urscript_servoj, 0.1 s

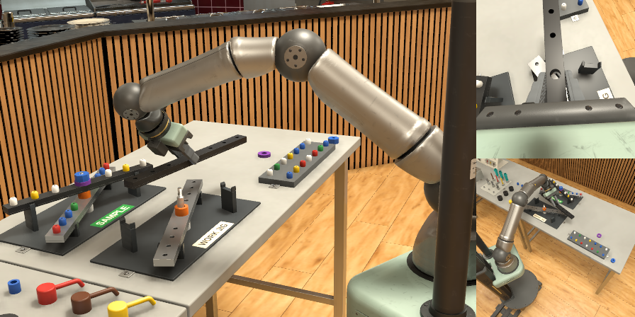R joints -33 46 9 66 -44 91 -56, 588 252 937, 18 -65 -74, -97 -26 0, 30. Torso joints 409. Base. Camera -646 965 1422, 78 -54 -33, -58 -81 -4
servoj([-0.5776, 0.7945, 0.1559, 1.1559, -0.7618, 1.5832, -0.9767])
rq_move(186)
set_torso([0.409])
set_base([0.000, 0.000, 0.0000])

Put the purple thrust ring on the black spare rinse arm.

servoj([-0.6488, 0.8041, 0.1625, 1.1144, -0.7112, 1.6871, -0.8856])
rq_move(255)
set_base([0.000, 0.000, 0.0001])
